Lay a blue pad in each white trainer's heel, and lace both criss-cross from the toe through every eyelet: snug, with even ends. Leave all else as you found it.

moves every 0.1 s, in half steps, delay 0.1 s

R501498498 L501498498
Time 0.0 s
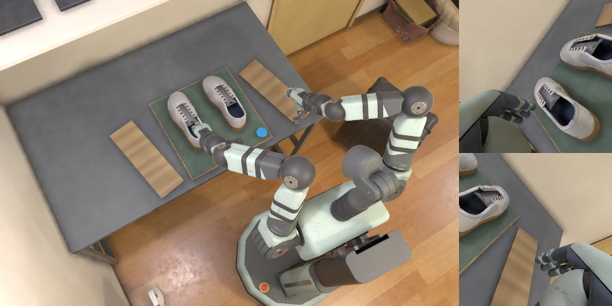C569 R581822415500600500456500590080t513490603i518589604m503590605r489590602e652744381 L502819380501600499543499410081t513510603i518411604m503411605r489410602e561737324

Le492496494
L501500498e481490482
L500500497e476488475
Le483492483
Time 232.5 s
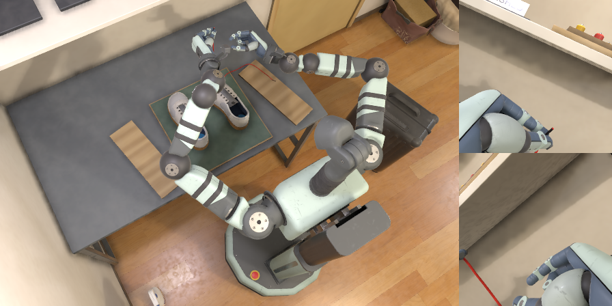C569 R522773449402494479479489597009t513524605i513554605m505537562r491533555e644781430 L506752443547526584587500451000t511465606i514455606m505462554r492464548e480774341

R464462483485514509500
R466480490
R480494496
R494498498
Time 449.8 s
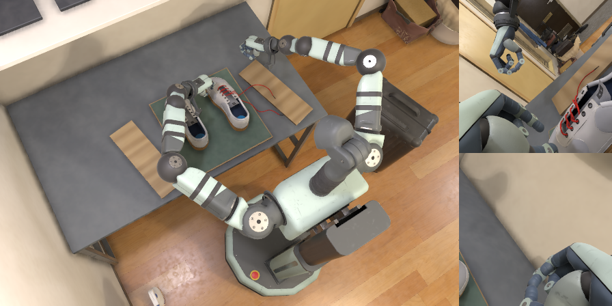C569 R538826469470595501424475560000t514533590i516542591m506536557r492535550e632762425 L504831436523595520435530430009t513476604i513445605m505463563r492466556e477782340

R485532430503512490500
R482528431504510493500
R485522443502508494500
R490516458501506496500
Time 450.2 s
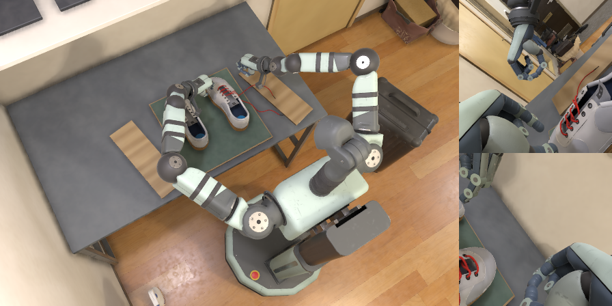C569 R535834456478597506428479567000t514533590i516542591m506536557r492535550e625759423 L504831436523595520435531430009t513476604i513445605m505463563r492466556e477782340

R496508476
R500500490500502500500
hold
R501498498
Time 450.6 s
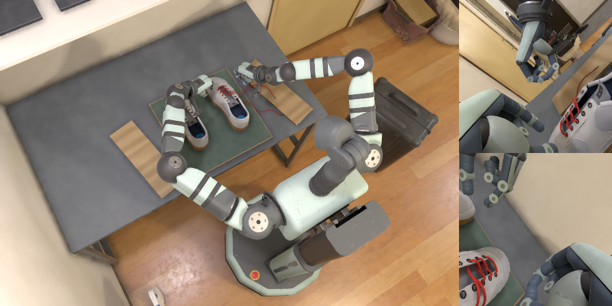C569 R533836450480598507430480569000t514533590i516542591m506536557r492535550e621758421 L504831436523595520435531430009t513476604i513445605m505463563r492466556e477782340

R501500498500498500500
R504500498501494498500t501499500i500502500m500500501r500500501
R511500499501490498500t500494501i499509501m500499503r500499503
R518500497501480496500t500491502i498513501r500499505e528512510
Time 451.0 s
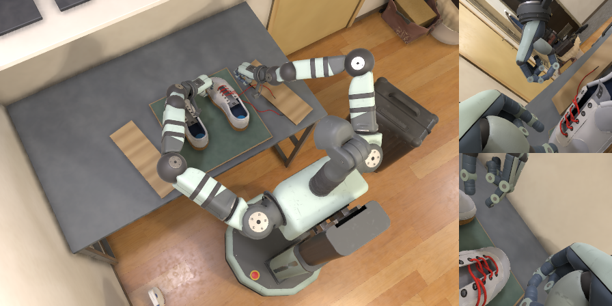C569 R534836450480598507428481567000t514532590i516543591m506536557r492535551e621758421 L504831436523595520435531430009t513476604i513445605m505463563r492466556e477782340

R527502496501470493500t500492500m500499503
R529504496501464493500m500501503
R529504496501464493500
R529504496499464492500t501500500i500500499
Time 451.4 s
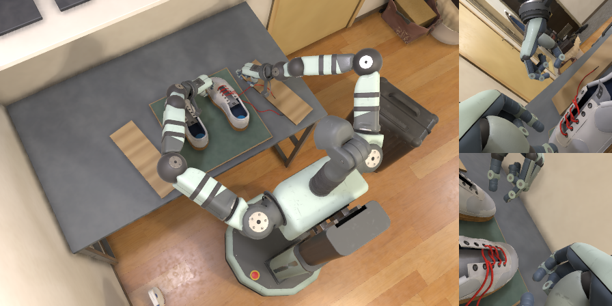C569 R539837449484599504415484550009t514524590i514555592m506536561r492534555e629760423 L504831436523595520435531430009t513476604i513445605m505463563r492466556e477782340

R529502496500462490500t500501500
R529502496502462491500i500499500
R531502494502462491500
R531504494501462493500
